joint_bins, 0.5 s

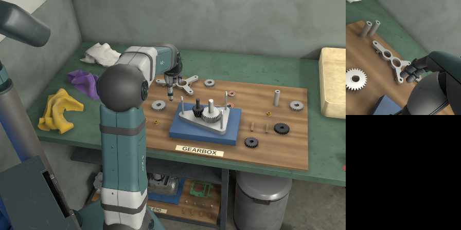R joints -44 14 105 24 1, 454 398 135, -1 1 -100, 73 68 0, 78, tips 15 0 125, 24 93 126, 6 93 125. Torso joints 478. Base. Camera -69 -478 930, 37 64 -67, 83 -55 -7

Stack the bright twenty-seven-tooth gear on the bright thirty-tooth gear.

107 165 120 98 134 209 128 128 128 128 128 128 128 128 128 128 128 128 128
